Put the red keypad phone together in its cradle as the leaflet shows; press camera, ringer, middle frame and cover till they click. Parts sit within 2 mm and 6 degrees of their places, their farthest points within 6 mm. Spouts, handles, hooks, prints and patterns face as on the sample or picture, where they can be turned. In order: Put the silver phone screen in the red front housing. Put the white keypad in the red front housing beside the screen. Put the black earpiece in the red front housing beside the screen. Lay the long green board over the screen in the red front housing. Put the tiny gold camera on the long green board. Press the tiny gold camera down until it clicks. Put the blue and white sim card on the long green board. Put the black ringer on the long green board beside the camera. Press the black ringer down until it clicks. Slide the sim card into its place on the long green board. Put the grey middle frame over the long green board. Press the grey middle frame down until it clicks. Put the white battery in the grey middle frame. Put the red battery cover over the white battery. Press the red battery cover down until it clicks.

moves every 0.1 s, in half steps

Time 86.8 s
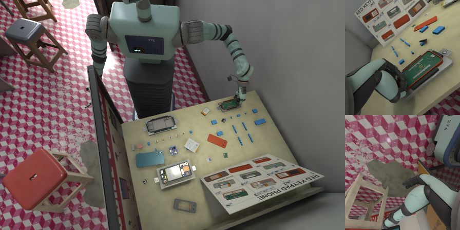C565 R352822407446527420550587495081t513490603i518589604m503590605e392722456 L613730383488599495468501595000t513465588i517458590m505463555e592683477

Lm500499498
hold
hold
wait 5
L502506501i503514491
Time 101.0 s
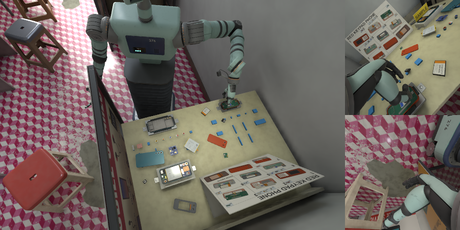C565 R353822407446527420550587495081t513490603i518589604m503590605e393722457 L588713375487599498483500599009t514476590i515445592m506464562e601670471

B519524467
B527534453
B532540446
B533540445
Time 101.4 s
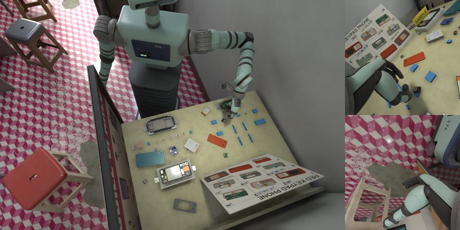C565 R359822411437527427549587490081t513490603i518589604m503590605e407722456 L590713354487599499494500600009t514476590i515445592m506464562e616670443

B529535451
B522527463
B512515479
hold
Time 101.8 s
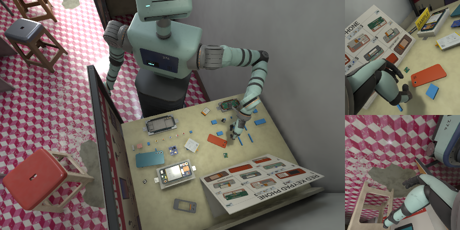C565 R369821414428527436547587484081t513490603i518589604m503590605e420722453 L591714326487599502507499600009t514476590i515445592m506464562e626670417

hold
hold
hold
hold
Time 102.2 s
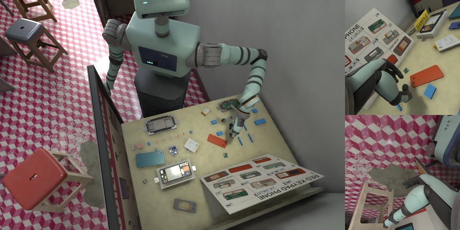C565 R369822415428527436547587483081t513490603i518589604m503590605e420722453 L589713327487599501507500600009t514476590i515445592m506464562e626670417

hold
hold
hold
E501502
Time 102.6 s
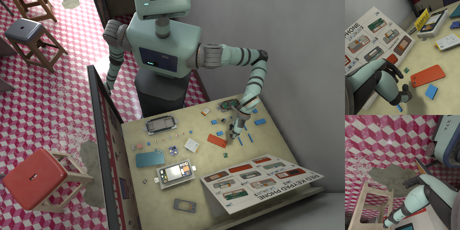C565 R369822415428527436547587484081t513490603i518589604m503590605e420722453 L590713326487599501507500600009t514476590i515445592m506464562e626670417

E512519
E531547
E550576
E560591
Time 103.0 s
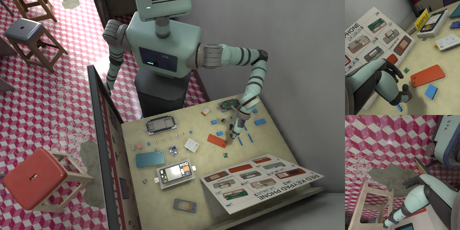C565 R369822415428527436547587484081t513490603i518589604m503590605e420722453 L590713326487599501507500600009t514476590i515445592m506464562e626670417

E555583
E537556
hold
hold
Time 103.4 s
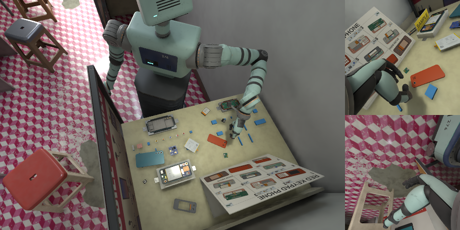C565 R369822415428527436547587483081t513490603i518589604m503590605e420722453 L590713326487599501507500600009t514476590i515445592m506464562e626670417

hold
hold
hold
hold
L487498494500502500500t500502501i499498500
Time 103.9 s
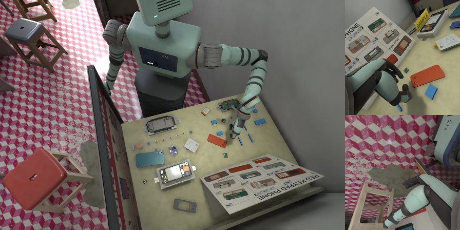C565 R369822415428527436547587483081t513490603i518589604m503590605e420722453 L589713326487599501507500600009t514476590i515445592m506464562e626670417

L470496483500506500500t500503501i499497500
L446496469500510500500t500503500
L427496458500514500500
L415496452500516500500
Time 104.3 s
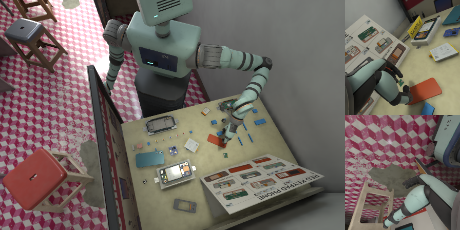C565 R369822415428527436547587483081t513490603i518589604m503590605e420722453 L579713320487599502515500599013t514479590i514442592m506464562e628669404

L407496448499516502500
L406496447499518502500e491492382
L407496448499518502500e481494384
L408494451499518502500e471506390
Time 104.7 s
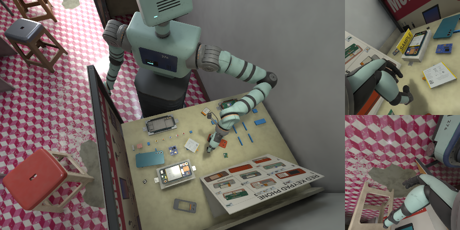C565 R369822415428527436547587484081t513490603i518589604m503590605e420722453 L556713307488599504529500596014t514479590i514442592m506464562e626667378

L409494449499516502500e459530398
L407496448499516502500e447548403
L406494450499518502500e437552409
L404494451499520502500e430552415
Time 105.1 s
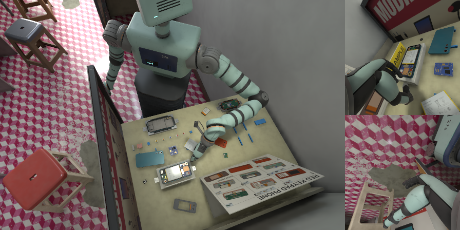C565 R369822415428527436547587484081t513490603i518589604m503590605e420722453 L539713297488599505539500592014t514479590i514442592m506464562e615675357

L404494451499518502500e423544420
L406496450499518502500e418536427
L406496450499518502500e414530434
L406496452499518502500e410524438
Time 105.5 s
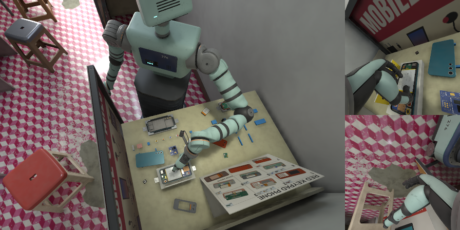C565 R369822415428527436547587484081t513490603i518589604m503590605e420722453 L516713284489599508552499585014t514479590i514442592m506464562e598683340

L406494452499518502500
L406496450499518502500
L406498450497518501500
L407504453497518501500
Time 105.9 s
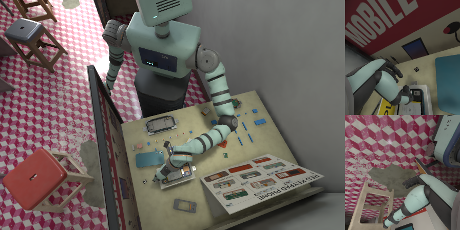C565 R369822415428527436547587484081t513490603i518589604m503590605e420722454 L496713272490599509563500577014t514479590i514442592m506464562e577684328

L409512454499516502500
L422530460499514502500
L437548469499512502500
L463552484
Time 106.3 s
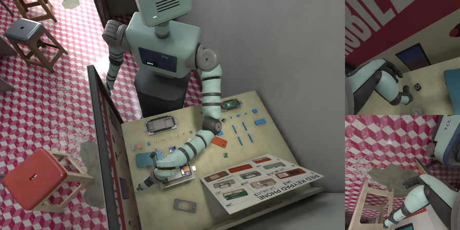C565 R369822415428527436547587484081t513490603i518589604m503590605e420722454 L481721264490599511571499571014t514479590i514442592m506464562e558684324

L487548496497502501500
L499534502
L501518503
L501506503
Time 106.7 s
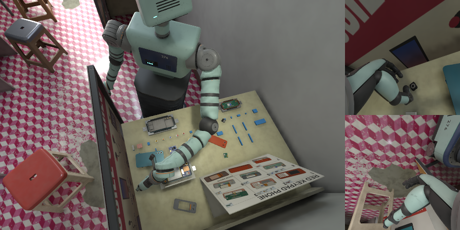C565 R369822415428527436547587484081t513490603i518589604m503590605e420722454 L480727263490599510571500570014t514479590i514442592m506464562e554687325

hold
hold
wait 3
L503498504
hold
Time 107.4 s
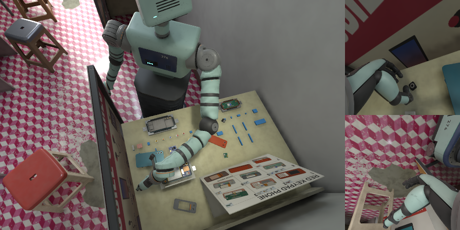C565 R369822415428527436547587484081t513490603i518589604m503590605e420722454 L480728264490599510571500571014t514479590i514442592m506464562e555688325

hold
L502496501
hold
L501498503
L499506506
L496516507
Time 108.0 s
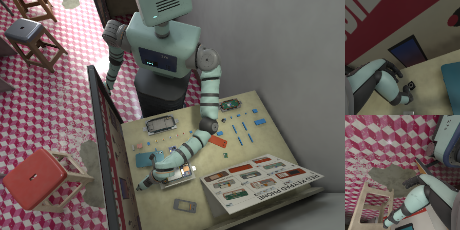C565 R369822415428527436547587484081t513490603i518589604m503590605e420722454 L480729264490599510571500571014t514479590i514442592m506464562e555688325

L496522507
L499524506
L500518504
L501508503
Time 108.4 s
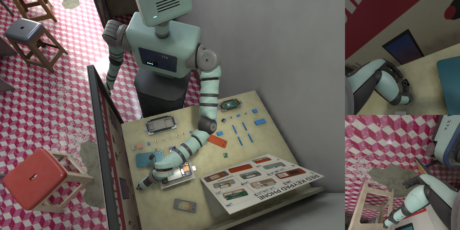C565 R369822415428527436547587484081t513490603i518589604m503590605e420722454 L479734265490599510571500571014t514479590i514442592m506464562e554690327

L502502501
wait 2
Lt500497500i500503500
Lt501495500i501505500
L501496503i501505500
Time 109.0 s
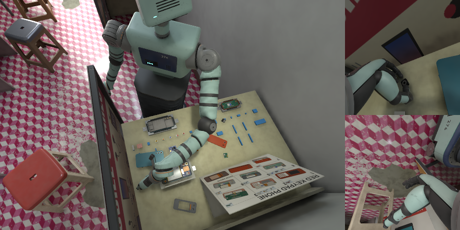C565 R369822415428527436547587484081t513490603i518589604m503590605e420722454 L479735265490599510571500571010t514477590i514445592m506464562e554690327

Li501505500
Lt500498500i500505500
Li500505500
Lt500501500i500502499
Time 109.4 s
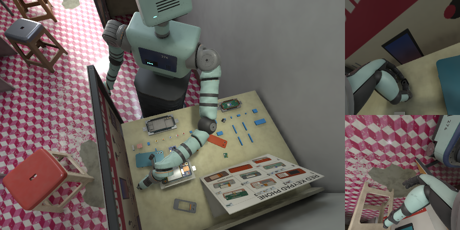C565 R369822415428527436547587484081t513490603i518589604m503590605e420722454 L479734265490599510571500571006t515475591i515449593m506464562e554690327

L502498501t500498498i501503497m500499498
Lm500500497
Lt501495498i501504498
Lm500500497
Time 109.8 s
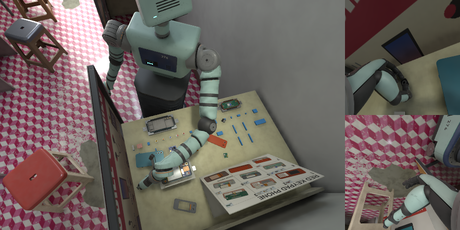C565 R369822415428527436547587484081t513490603i518589604m503590605e420722454 L479734265490599510571500571006t515475590i515449591m506464559e554690327

hold
Lt500496498m500500497
hold
L502490501
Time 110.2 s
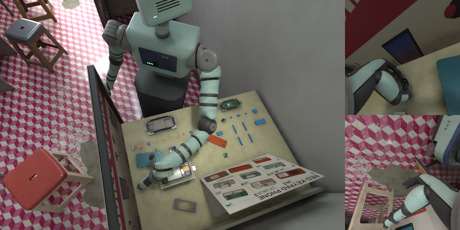C565 R369822415428527436547587484081t513490603i518589604m503590605e420722454 L479734265490599510571500571006t515475590i515449592m506464556e554690327

L502480501m500499498
L501460503
L505442504
L515424514500504500500
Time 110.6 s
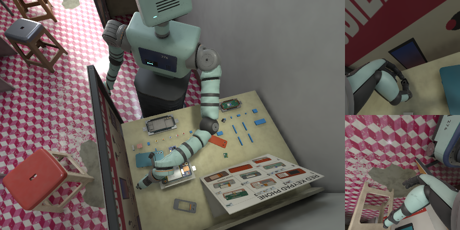C565 R369822415428527436547587484081t513490603i518589604m503590605e420722454 L480725265490599510571500570007t515475590i515449592m506463554e555688325

L532412527500510500500
L551420542500516500500
L567436555502520501500
L577452562503524499500
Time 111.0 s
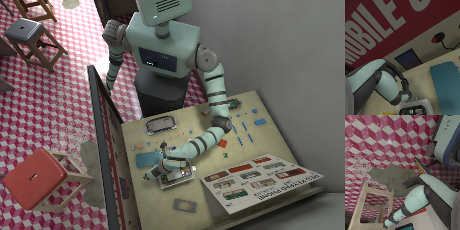C565 R369822415428527436547587483081t513490603i518589604m503590605e420722454 L491709275491599510579501561007t515475590i515449592m506463554e569683325

L581464566503526499500
L580470568502526501500
L580474568502524501500
L582476569503524499500
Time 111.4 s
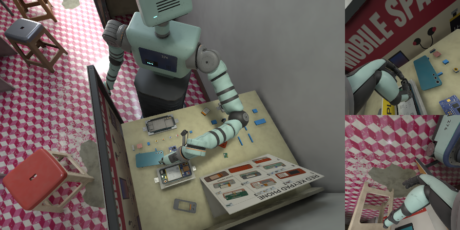C565 R369822415428527436547587483081t513490603i518589604m503590605e420722454 L509703290493599511589501546007t515475590i515449592m506463554e589680332

L582476569503526499500e576482546
L584480570503524499500e574482554
L584484570503518499500
L583490572503514499500
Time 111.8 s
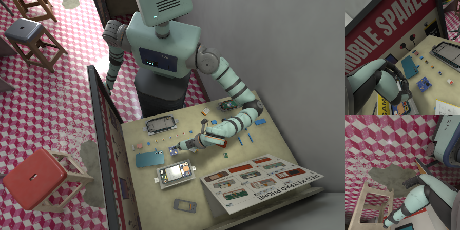C565 R369822415428527436547587484081t513490603i518589604m503590605e420722453 L527699305495599512595500531007t515475590i515449592m506463554e606675344

L581498571503512499500
L581504571501510498500e563476586
L580508573e556484596
L582514573e549494609
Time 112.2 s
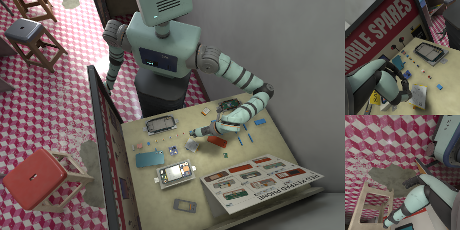C565 R369822415428527436547587484081t513490603i518589604m503590605e420722453 L545701320496599512597500526007t515475590i515449592m506463554e621670364

L581518571e540508615
L581518571
L581518571503498499500
L580518573
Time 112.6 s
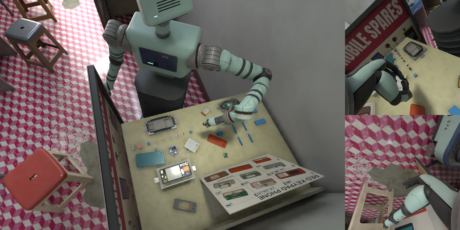C565 R369822415428527436547587483081t513490603i518589604m503590605e420722453 L560705334496599513596501527007t515475590i515449592m506463554e627674390

L580518573501498498500
L581518571
L581518571e479508608
L581518571503498499500
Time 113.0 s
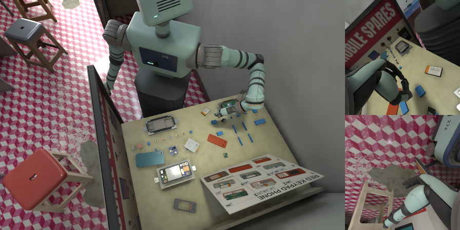C565 R369822415428527436547587483081t513490603i518589604m503590605e420722453 L580710351495599512596501528007t515475590i515449592m506463554e624677416

L581520571
L581518571
L579518570501498498500
L579522570
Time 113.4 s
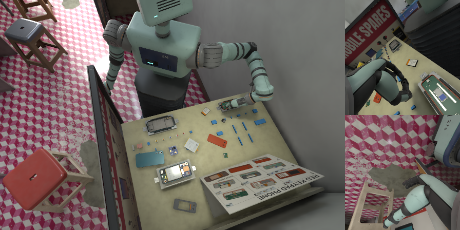C565 R369822415428527436547587483081t513490603i518589604m503590605e420722454 L598714367495599513596501529007t515475590i515449592m506463554e617674435

L579526570e468496551
L570530561
L558536550501498498500
L536538531
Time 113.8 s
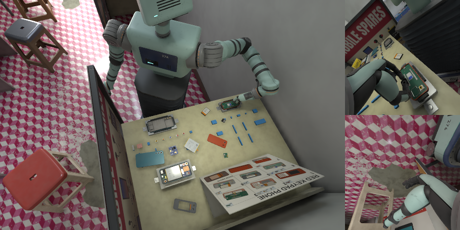C565 R369822415428527436547587483081t513490603i518589604m503590605e420722453 L612722379495599512595501530007t515475590i515449592m506463554e611675444

L515532514
L505522504
L500512500
L498504499
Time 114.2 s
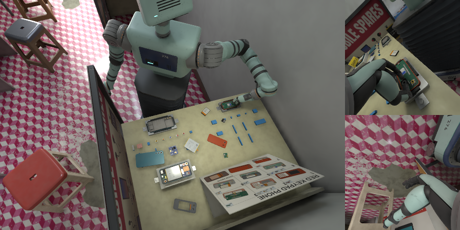C565 R369822415428527436547587483081t513490603i518589604m503590605e420722453 L613727380496599513595500530007t515475590i515449592m506463554e609678444

hold
L500498500
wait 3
L496498498
hold
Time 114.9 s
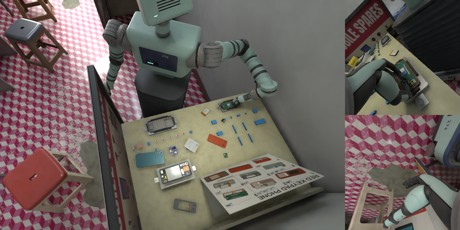C565 R369822415428527436547587483081t513490603i518589604m503590605e420722453 L613727380496599513595500530007t515475590i515449592m506463554e609678444

hold
hold
L500504496
L501512494
L500512496
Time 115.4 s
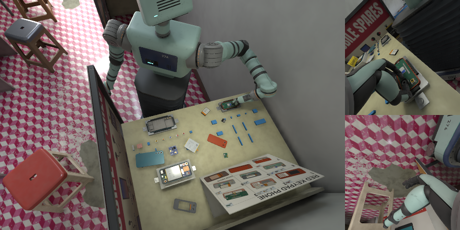C565 R369822415428527436547587483081t513490603i518589604m503590605e420722453 L613728379496599513595500530007t515475590i515449592m506463554e609679443

L501506498500498500500
hold
hold
Lt500497499i500503499
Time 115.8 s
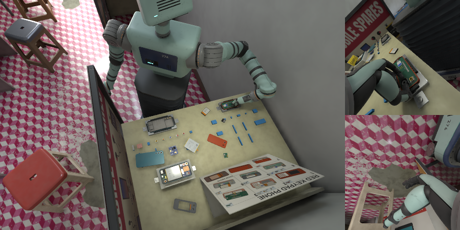C565 R369822415428527436547587483081t513490603i518589604m503590605e420722453 L613729379495599513595500531007t515475590i515449592m506463554e609680443

Lt500499500i500501500
Lt500501500i500499500
Lt500502500i500498500
Lt500503500i500497500
